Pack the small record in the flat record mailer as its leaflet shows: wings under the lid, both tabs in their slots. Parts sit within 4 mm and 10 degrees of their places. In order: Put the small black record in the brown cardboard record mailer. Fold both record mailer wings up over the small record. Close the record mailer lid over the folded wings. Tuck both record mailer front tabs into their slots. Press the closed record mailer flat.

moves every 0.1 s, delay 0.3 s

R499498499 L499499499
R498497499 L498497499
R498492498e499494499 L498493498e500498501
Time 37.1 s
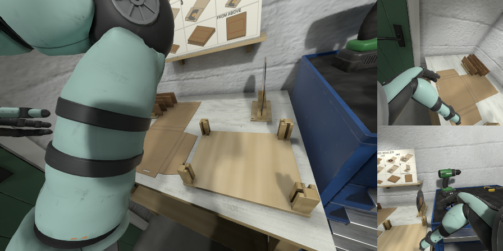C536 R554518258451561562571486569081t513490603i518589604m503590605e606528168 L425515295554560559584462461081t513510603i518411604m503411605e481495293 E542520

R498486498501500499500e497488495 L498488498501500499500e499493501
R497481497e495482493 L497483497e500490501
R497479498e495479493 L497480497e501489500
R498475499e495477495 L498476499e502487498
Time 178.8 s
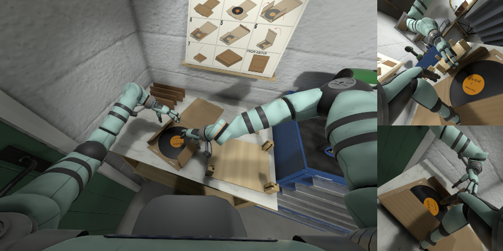C554 R499631322491599506417489555081t513489603i518588604m504589606e584549304 L472624348527596495406528519081t513510603i518412605m504411605e417597290 E501549

hold
Re502504499
Re509516495
Re515528491
Re516535488
Re514538486
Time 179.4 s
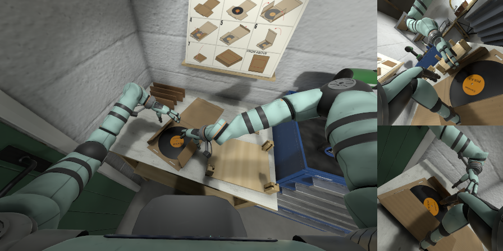C554 R499631322491599506417489555081t513489603i518588604m504589606e584550304 L473624348527596495406528519081t513510603i518412605m504411605e417597290 E501549

Re511539484
Re507530487
hold
hold
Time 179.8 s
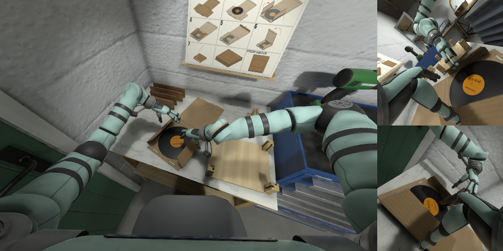C554 R498631322491599506417490555081t513489603i518588604m504589606e591564299 L472624348527596495406528519081t513510603i518412605m504411605e417597290 E501549

hold
R504497503496507502500 L503500496500502499500t500490501i500506501m500506500
R508496508492513504500 L506501494500504498500t500485501i500511501m500511500
R510496509490515505500 L506501493500505498500t500485501i500511500m500512500
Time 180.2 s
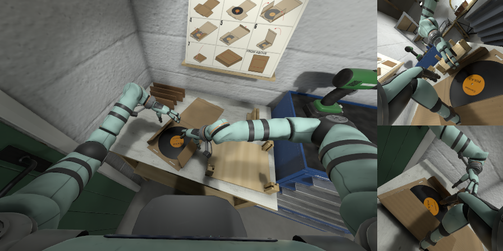C554 R499631322491599506417490555081t513489603i518588604m504589606e593572295 L472624348527596495406528519081t513510603i518412605m504411605e417597290 E501549

R510496509490516505500 L506501493499505499500t500488500m500512500
R510497508491516505500 L506501493499505499500t500488500i500507499m500512500
R509496508491515505500 L506501493500505498500t500494500i500510500m500512500
R509496509490515505500 L507501492500504498500t500495500i500512500m500510500
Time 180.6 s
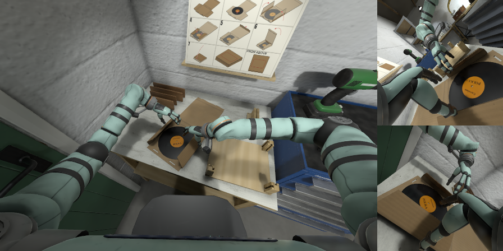C554 R501630325487599497427492568081t513489603i518588604m504589606e595572294 L474625346529595493408530524063t513497605i518423606m504420605e418597290 E501549

R510496509490515505500 L507501492499504498500t500496500i500505500m500505500
R510497508491515505500 L507501492499505498500i500504500m500503500
R509497508491516505500 L507501492499505498500t500501500i500501500m499500500
R509496508491516504500 L508501492499503497500t500495499i500506499m500503499
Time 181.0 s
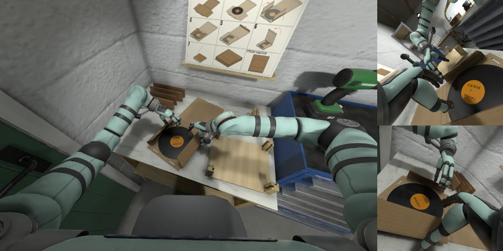C554 R505629329477596487446499584081t513489603i518588604m504589606e597572292 L477626344531595490410532530042t513488605i518433606m504434605e419598290 E501549

R510496508491515504500 L509502491499502497500t500499500i500501500m500501500
R510496508491515505500 L509502491498502496500t500494499i500504499m500502499
R509497508490515505500 L509501491498502496500t500501500i500498500m500500501
R509497508490515505500 L510501490498502496500
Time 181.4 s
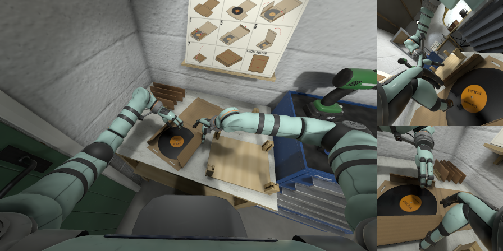C554 R509627333466592480468509594081t513489603i518588604m504589606e599572291 L481627340533593487413536535036t513485605i518438605m503437605e421599290 E501549

R509496508491515505500 L511502490498502496500
R510497508491515505500 L510502491498502496500
R510497507491515504500 L510502490498502496500
R509496507491516504500 L511502490499502496500
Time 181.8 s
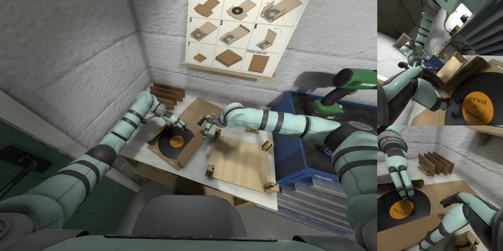C554 R513626337454585475489522597081t513489603i518588604m504589606e601571290 L485628337538591483417542536032t513483604i518438605m504438605e424601288 E501549

R509496508491516505500 L510501490499501496500
R509497508490515505500 L510501490498501495500
R509497507490515505500 L511502491498502495500
R509496507491515505500 L510502491498502496500
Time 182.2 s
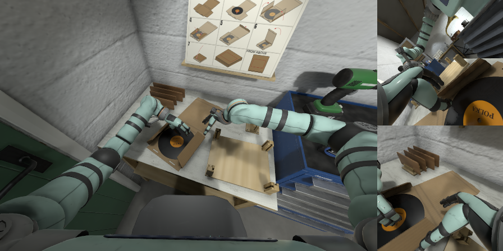C554 R517625340442578476510536593081t513489603i518588604m504589606e602570289 L490630333543588479421548538034t513484604i518438605m504438606e426603287 E501549

R509496506491514504500 L509501491498502497500
R505497504495509502500 L506500494499501498500
hold
R499499499500500500500
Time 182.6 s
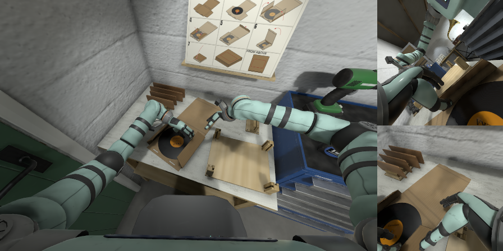C554 R521624344431569480527551582081t513489603i518588604m504589606e603569288 L495631329548584476425554538034t513484604i518438605m504438606e429606285 E501549

hold
hold
hold
hold
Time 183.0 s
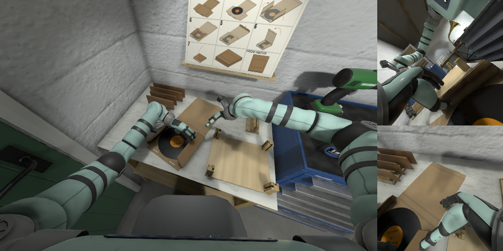C554 R522624346428567482532555577081t513489603i518588604m504589606e603569289 L497631328550583474426556538034t513484604i518438605m504438606e430606284 E501549

hold
hold
L498499499
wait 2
L500498498
R502498500498504501500 L502501497t500495500i500504500m500506499
R506497504494510503500 L506506495e509504497
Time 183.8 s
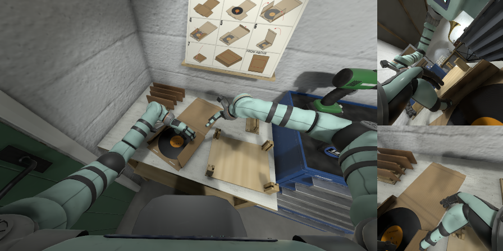C554 R522624346428567482532555577081t513489603i518588604m504589606e603569289 L497631328550583474426556538034t513484604i518438605m504438606e430606284 E501549

R508496506491514505500 L509509492i500504500
R509496507490515505500 L509511492t500496500i500504500m500505500
R509496507490515504500 L507508494i500504500
R509497507491515504500 L503503496t500497500i500504500m500504500
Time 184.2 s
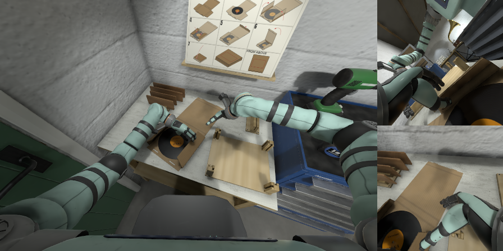C554 R524623347424563486538561570081t513489603i518588604m504589606e604569288 L499633326550583474426556538026t513480604i518441605m504443605e432607283 E501549

R508497507491515505500 L500499498t500496500i500504500m500505500
R508496507491515505500 Li500504500
R508496506490515505500 Lt499496500i500504500m500504500
R508496506490516505500 Lt499496500i500504500m500505500
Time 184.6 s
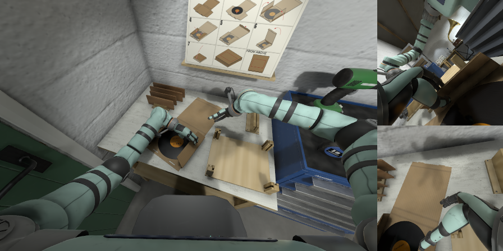C554 R528622351417556495547573550081t513489603i518588604m504589606e604567288 L501637324550583474426556538018t513477604i518445605m504447605e434609281 E501549

R508498507491516504500 Lt500496500i500504500m500505500
R508501506491515504500 L500498499t500496500i500504500m500499500
R507508505490512507500 L500497498t500496500i500505500m500498500
R506518505490508512500 L500497498t500496500i500505500
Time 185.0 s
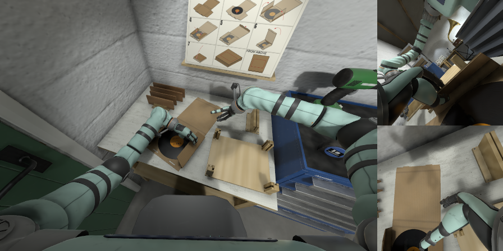C554 R531621355413549508549583526081t513489603i518588604m504589606e604566289 L501637324550583474426556538009t513473604i518450605m504452605e434609281 E501549

R505525505491506514500 L501498498t500496500i500505500
R505529505491505515500 L501497498
R504523503493504512500 Lt501489496i499508497m500504498
R502510500497502505500 Lt503477489i498515492m500509496
